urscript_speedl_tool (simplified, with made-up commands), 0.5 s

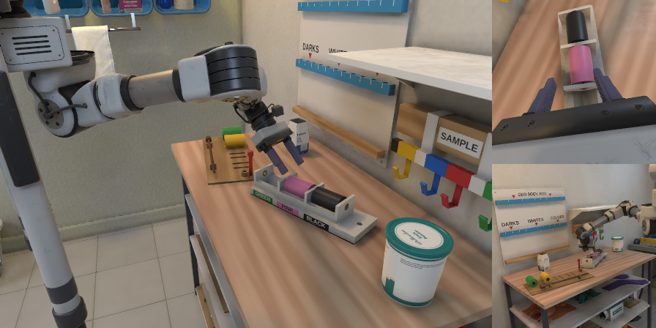R 114 403 862, 52 72 -47, -67 1 -74, 64. Base. Camera 1307, -1 42 91, 100 3 0

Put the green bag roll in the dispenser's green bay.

speedl(in_tool([-0.112, -0.084, -0.173, 0.26, 0.02, -0.26]), a=5)
rq_move(99)
set_base([0.000, 0.000, 0.000])
